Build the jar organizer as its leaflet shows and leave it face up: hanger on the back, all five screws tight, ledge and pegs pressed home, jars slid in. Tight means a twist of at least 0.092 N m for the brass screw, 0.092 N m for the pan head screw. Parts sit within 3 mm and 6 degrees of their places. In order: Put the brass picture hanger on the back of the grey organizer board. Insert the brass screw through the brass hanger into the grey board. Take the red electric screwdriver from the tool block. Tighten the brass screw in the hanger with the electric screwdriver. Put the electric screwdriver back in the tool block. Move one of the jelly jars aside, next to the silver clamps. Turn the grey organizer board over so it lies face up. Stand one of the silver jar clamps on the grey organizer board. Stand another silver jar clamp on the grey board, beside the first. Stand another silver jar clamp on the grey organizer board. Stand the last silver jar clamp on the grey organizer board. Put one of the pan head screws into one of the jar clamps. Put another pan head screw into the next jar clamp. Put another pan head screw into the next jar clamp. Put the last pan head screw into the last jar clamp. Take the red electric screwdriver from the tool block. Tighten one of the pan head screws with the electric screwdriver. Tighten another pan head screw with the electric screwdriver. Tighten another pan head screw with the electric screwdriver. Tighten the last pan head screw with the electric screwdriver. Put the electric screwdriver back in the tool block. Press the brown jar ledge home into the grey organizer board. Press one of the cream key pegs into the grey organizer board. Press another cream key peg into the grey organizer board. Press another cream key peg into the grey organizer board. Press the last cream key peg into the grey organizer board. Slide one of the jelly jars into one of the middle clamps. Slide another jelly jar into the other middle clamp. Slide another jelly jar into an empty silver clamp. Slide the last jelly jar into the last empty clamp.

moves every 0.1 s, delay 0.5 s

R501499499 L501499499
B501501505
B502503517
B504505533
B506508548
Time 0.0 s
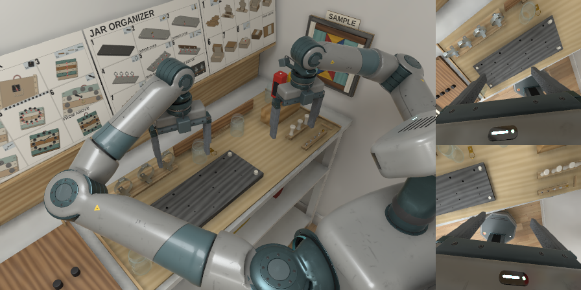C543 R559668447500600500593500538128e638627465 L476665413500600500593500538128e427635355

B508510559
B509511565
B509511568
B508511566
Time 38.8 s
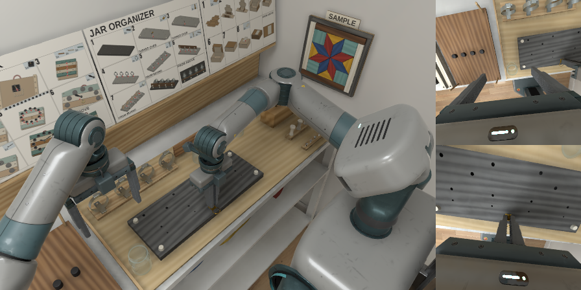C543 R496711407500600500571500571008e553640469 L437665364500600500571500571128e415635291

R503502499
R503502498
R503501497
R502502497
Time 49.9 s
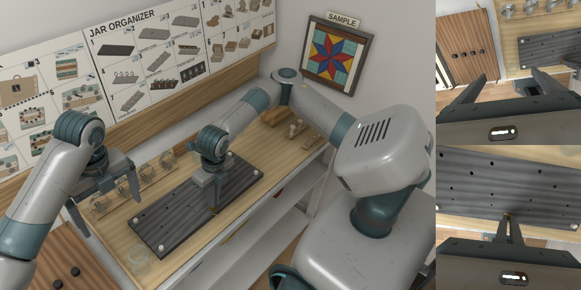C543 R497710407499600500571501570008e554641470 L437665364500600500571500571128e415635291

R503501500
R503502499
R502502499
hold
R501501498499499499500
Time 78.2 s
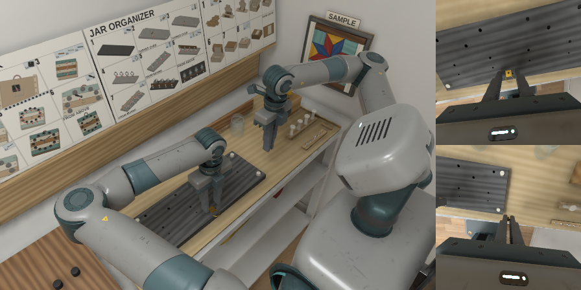C543 R543690450500600500572500570008e621633482 L495712405500600500575500566037e431642349

hold
L500501499500500500497
hold
L500501499500500500497
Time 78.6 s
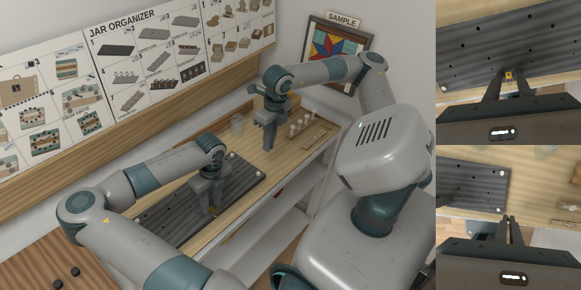C543 R543690450500600500572500570008e621633482 L495715405500600500575500566037e431645349

hold
L500501499500500500497
hold
L500501498500500500497
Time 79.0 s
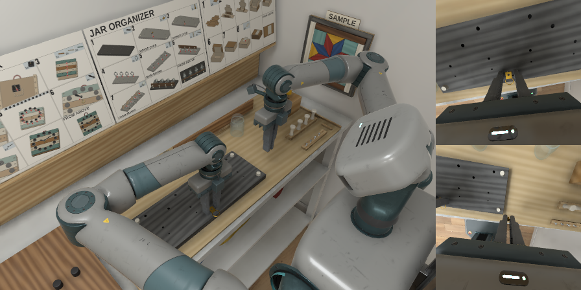C543 R543690450500600500572500570008e621633482 L495715405500600500575500566030e431645349

hold
L500501498500500500497
hold
L500501499500500500497
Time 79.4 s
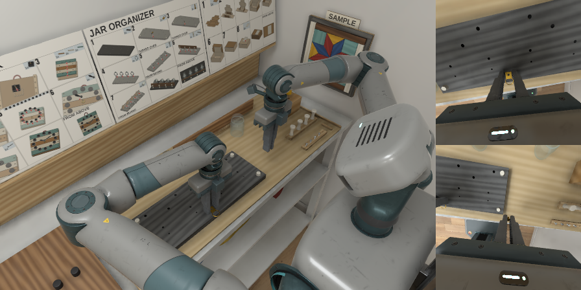C543 R543690450500600500572500570008e621633482 L495715405500600500575500566024e431645349

hold
hold
hold
hold
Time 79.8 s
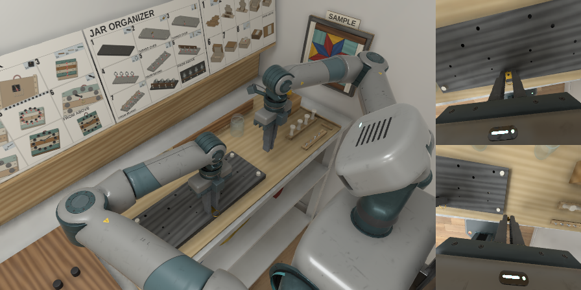C543 R543691450500600500572500570008e621633482 L495715405500600500575500566018e431645349

L501499499500499500500e501496502
L503497500
L506497501500497500500
L508498502500496500500
L508500501500496500500
L506502501
hold
L501501499
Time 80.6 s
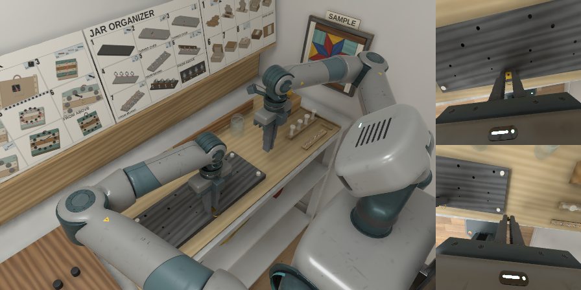C543 R543691450500600500572500570008e621633482 L495715405500600500574500567017e431644350

hold
hold
L500501499500500500514
hold
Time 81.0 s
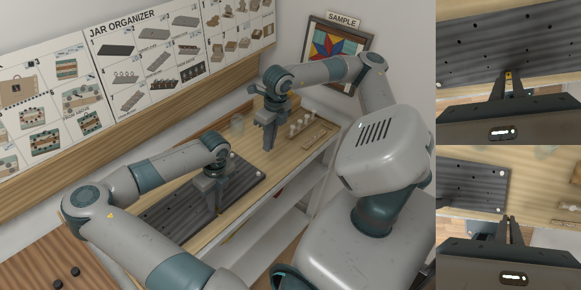C543 R543690450500600500572500570008e621633482 L498715406500600500572500570017e433644352

L501501499
hold
L500495498
L500485498
R496500494 L495476496500499500500
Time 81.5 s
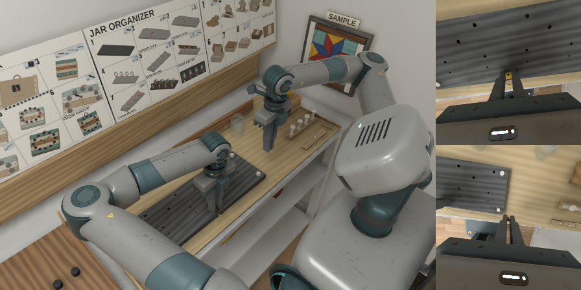C543 R543690450500600500572500570008e620633482 L498715406500600500571500570025e433644352

R488502485e481496502 L487472490
R476505474 L473474483500498500500
R464507464 L461478475500497500500
R457509458 L452482471500496500500
R454510455e431500497 L449483469500496500500
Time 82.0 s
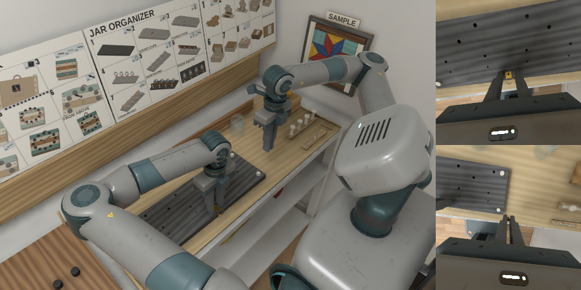C543 R543691450500600500572500570008e621633482 L498713406500600500571500570031e433643352

R454511455e433500494 L449484468500496500500
R455511455 L449483468500496500500
R455510454 L449483468500495500500
R455510454 L449483469500495501500
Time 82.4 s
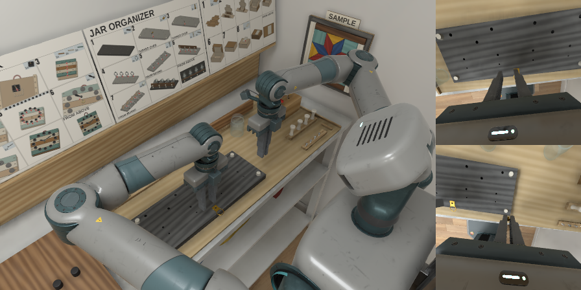C543 R537692445500600500572500570008e609632483 L492705403500600500570500571031e428637343

R457512456 L449484469499496501500
R460514460e445506478 L450484469499496500500
R469517469e459509482 L450484469499496500500
R482521481 L450484469500496501500e497496451
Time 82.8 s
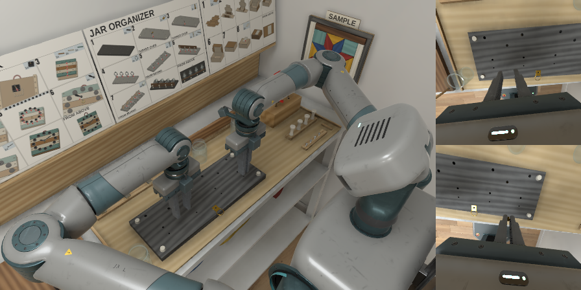C543 R519696427501600500572499570008e584632480 L471698390500600500566500575031e419635323

R493519492 L450483470500496501500e499496455
R499511498 L450483470500496501500e501496459
R501504500 L451483470499495501500e502498463
L450484469499495501500e503498466
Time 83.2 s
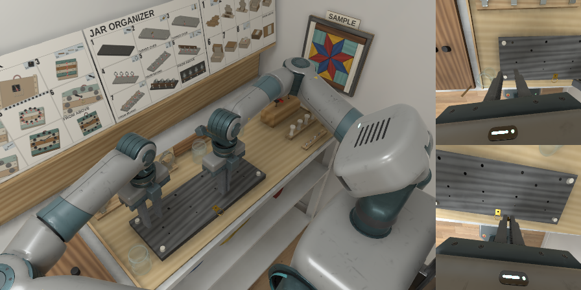C543 R503701411501600500572499570008e560634472 L453693379500600500562500579031e415634303

L450484470500496501500
L451484470500496501500
L457486474500496501500
R502499500 L467488479
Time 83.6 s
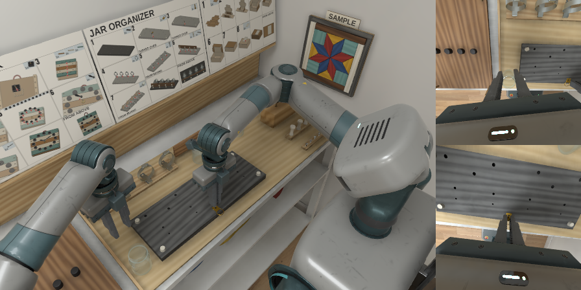C543 R498708406500600500572500569008e554637469 L434687367501600501558499582031e415632285

L479492487499498501500
hold
hold
L501498500
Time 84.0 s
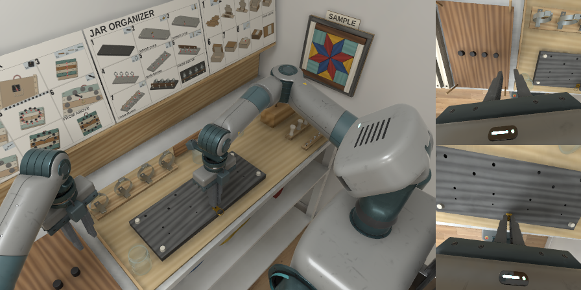C543 R498708406500600500572500570008e554638469 L415681356500600501553499585031e417632273

hold
hold
hold
hold
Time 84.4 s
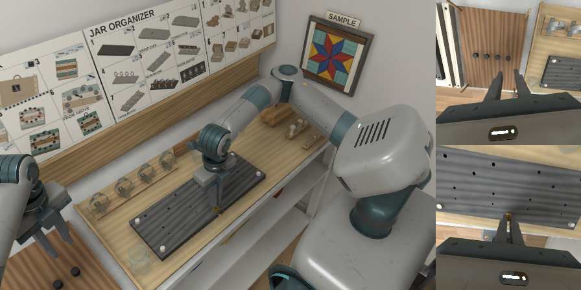C543 R498708406500600500572500570008e554638469 L406678350500600500550500586031e418632268

R502499501 L503499501
hold
L503499501
hold
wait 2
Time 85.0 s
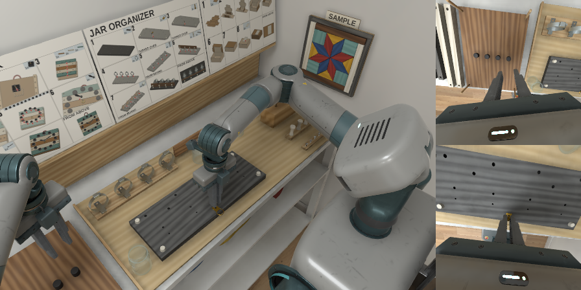C543 R498708406500600500572500570008e554637469 L406678350500600500550500586031e418632269

R502501500
R502503500
R502505501
R501506501
R501506500
R501506500
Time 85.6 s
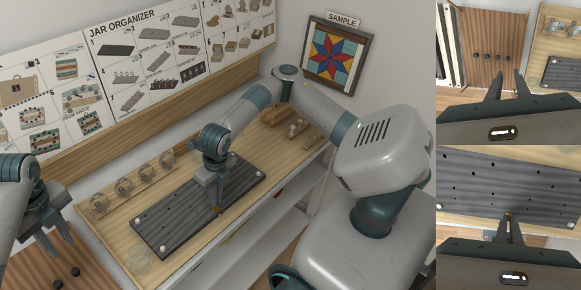C543 R498708406500600500572500570008e554637470 L406678350500600500550500586031e417632269

R501506500
R502506500
R502506500
R502504500
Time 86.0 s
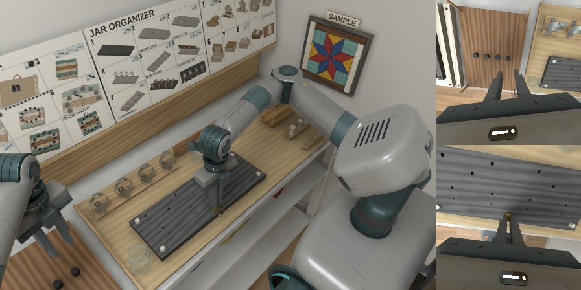C543 R498709406500600500572500570008e555639470 L406678350500600500550500586031e417632269

hold
R502499500
R501499500
hold
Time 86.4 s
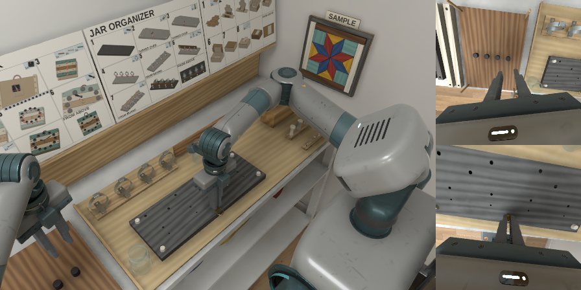C543 R498712406500600500572500570008e554640470 L406678350500600500550500586031e417632269

hold
hold
hold
R501499499500500500514
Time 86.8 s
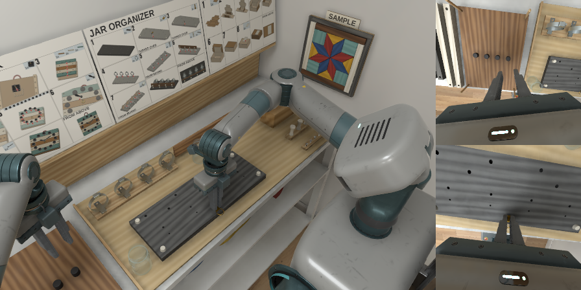C543 R498713406500600500572500569008e555641470 L406678350500600500550500586031e417632269

R502499499500500500512
hold
hold
R501497501
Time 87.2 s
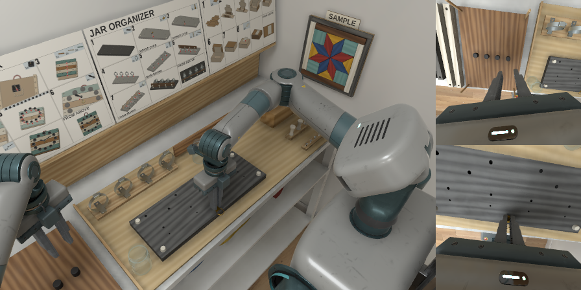C543 R498713406500600500572500570008e554641470 L406678350500600500550500586031e417632269

R502488501
R504477505500502500500
R511471518500507500500
R518470533500512500500
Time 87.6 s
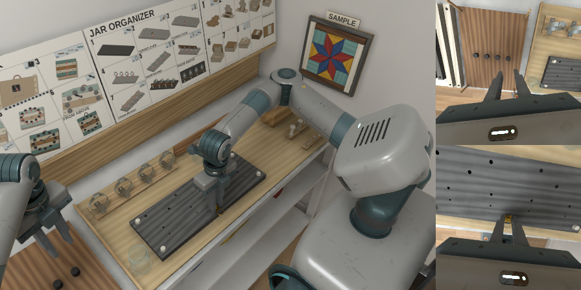C543 R498713406500600500572500570020e554641470 L406678350500600500550500586031e417632269

R525471544500516500500
R528472550500518500540
R529472552500519500540
R529472552500520500539e554486513
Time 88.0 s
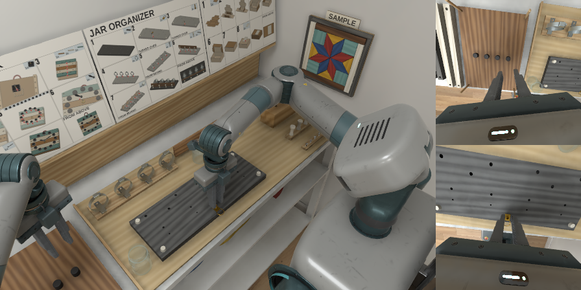C543 R499708407500600500573500569020e555639470 L406678350500600500550500586031e417632269

R529471552500520500500e554484510
R529471552500519500500
R529471552500519500500
R529471552500519499500
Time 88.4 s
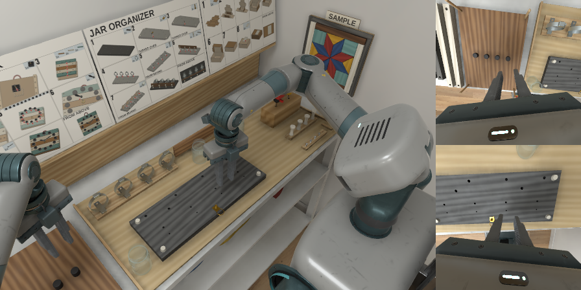C543 R507697423500600500585500553047e570633476 L406678350500600500550500586031e417632269

R529471552501520499500
R529472552501520499500
R529472552501520500500
R529472552500519500500e532492497
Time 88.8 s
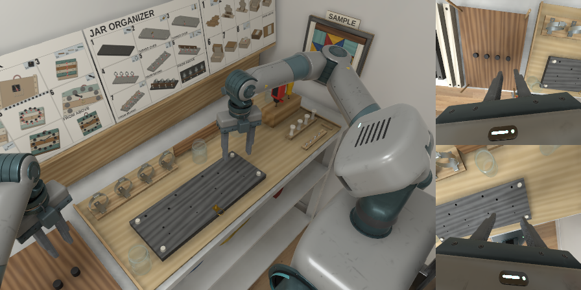C543 R517687443499600499595501530071e591628481 L406678350500600500550500586031e417632269

R529471552501519500500e528490496
R529472552501519500500
R529474553501520499500
R530476553501520499500e518486494
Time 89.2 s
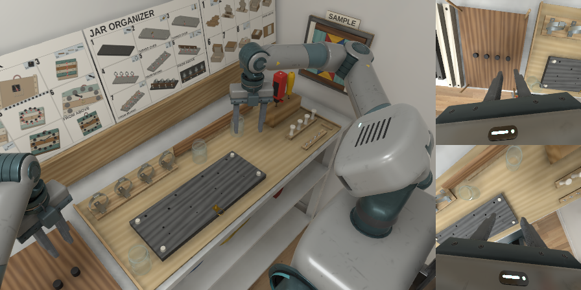C543 R527677462500600500600500506071e606625482 L406678350500600500550500586031e417632269

R530480555501520499500e516486494
R531482555501521500500e513489495
R531487556501521500500
R531490557501521500500
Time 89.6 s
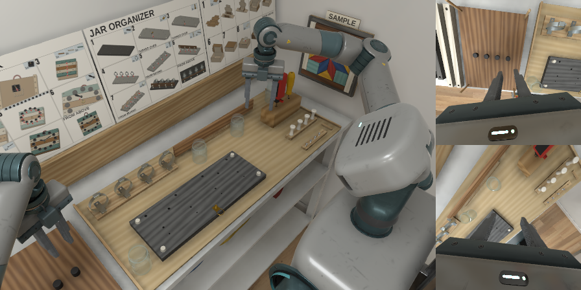C543 R537667481499600499598500481071e618622481 L406678350500600500550500586031e417632269

R531494557501521500500
R529497554501520499500
R524499544501517499500
R517500532502512499500
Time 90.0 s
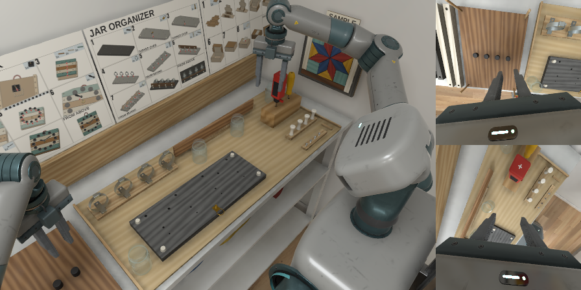C543 R547660501500600499590500457071e625618479 L406678350500600500550500586031e417632269

R509499517502507500500
R504499507
hold
hold
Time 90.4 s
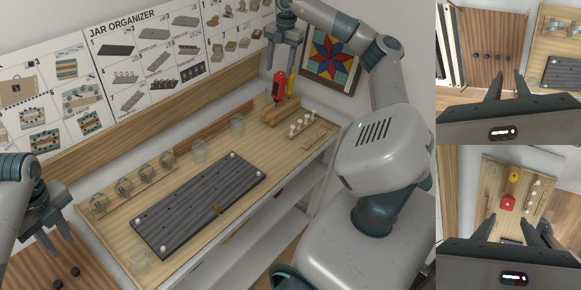C543 R557658520499600498578500437071e626618478 L406678351500600500550500586031e417632269

hold
hold
hold
R499499498
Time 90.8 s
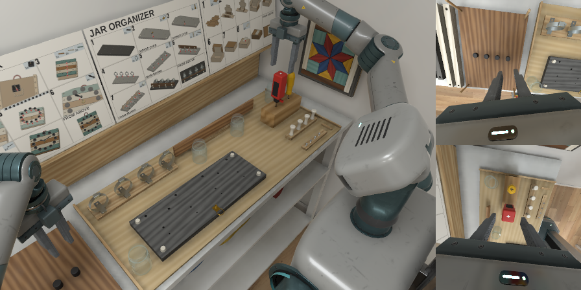C543 R561658528499600499570500429071e625618479 L406678351500600500550500586031e417632269

hold
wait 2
R500500499
R501509499499501500500
R502520498
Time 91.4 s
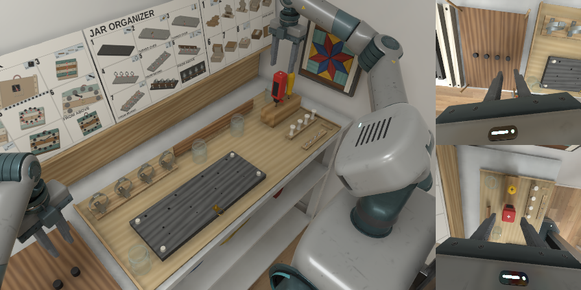C543 R561658528500600500570500429071e625618479 L406678351500600500550500586031e417632269

R502533498499501500500
R501541498e507516502
R501546499e507517502
R501546498
R500539498
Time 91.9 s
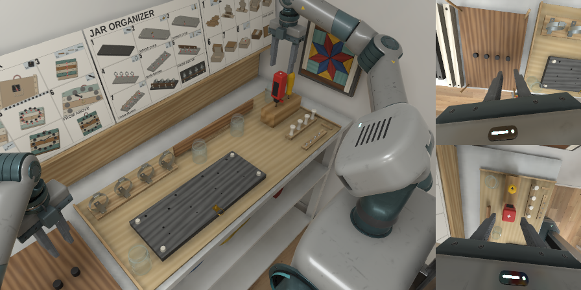C543 R560659528500600500570500429071e625619479 L406678350500600500550500586031e417632269

R501530499
R501517499
hold
hold
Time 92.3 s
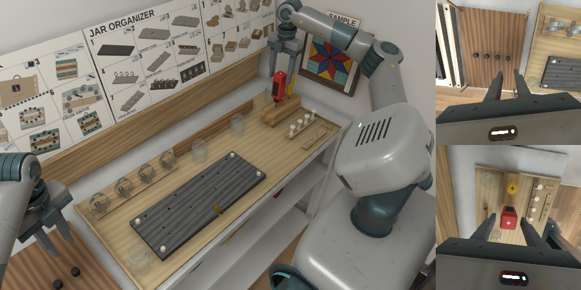C543 R561673528500600499569499428071e628624479 L406678351500600500550500586031e417632269

R500499499
R500499499500500500460
R500499499500501500460
R500499499500500500460
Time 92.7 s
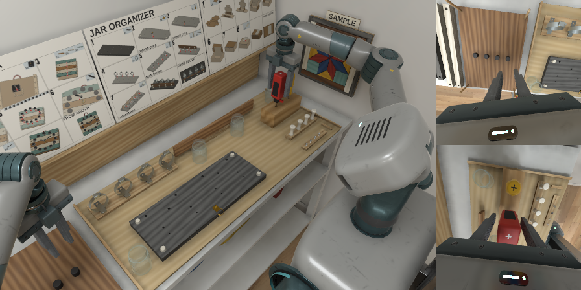C543 R561685528500600499569499428071e630629480 L406678351500600500550500586031e417632269

R500499499500500500460
hold
hold
hold
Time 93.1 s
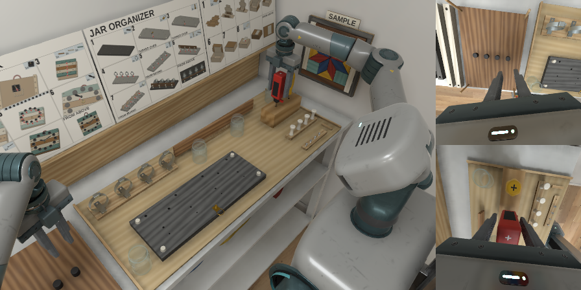C543 R561686528500600499569499428050e630630480 L406678350500600500550500586031e417632269

hold
R501486499
R501473499
R501457499
R500449498
R495450489
R489458478
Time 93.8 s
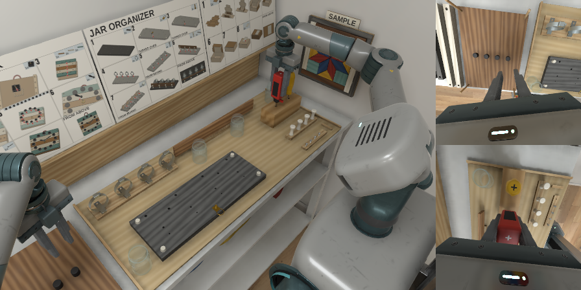C543 R561686528500600499569499428042e630630480 L406678351500600500550500586031e417632269

R481475463e495487498
R475490451e499492498
R471499444
R470502441
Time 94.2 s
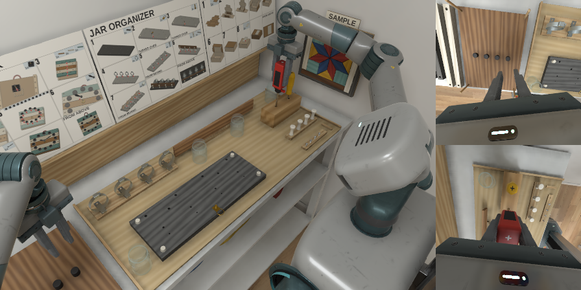C543 R561671528499600498569499428042e628625479 L406678351500600500550501586031e417632269

R470502441
R470503441
R470503440e482494502
R470503440e477493502
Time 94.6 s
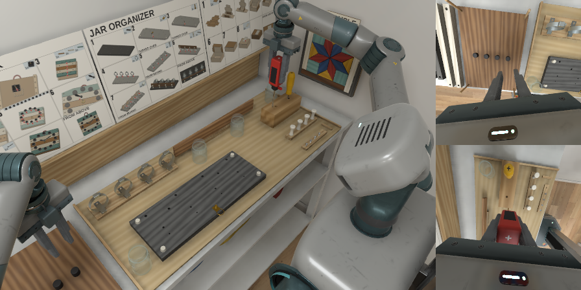C543 R555663517500600499569500428042e627620479 L406678351500600500550501586031e417632269

R470502440500500500500e475490501
R470502441
R470502441
R470503441
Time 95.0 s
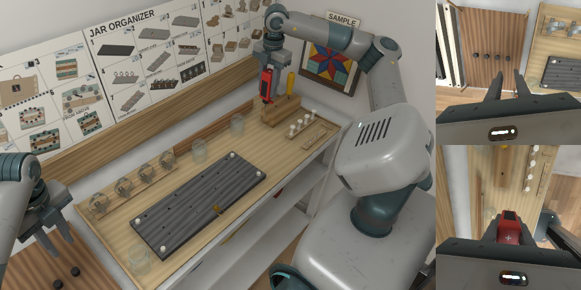C543 R543665493500600500569500428042e625619479 L406678351500600500550501586031e417632269

R470503441
R470503441e458489497
R470502442e455486494
R470502441e452487492
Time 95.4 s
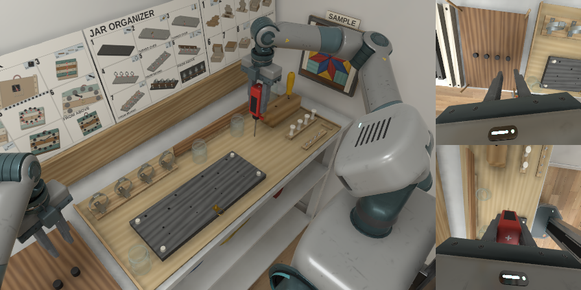C543 R532666472500600500569500428042e616616479 L406678350500600500550501586031e417632269

R470503441e448488489
R470503441e447489487
R470502442e446489484
R470502442500499501500e446490481
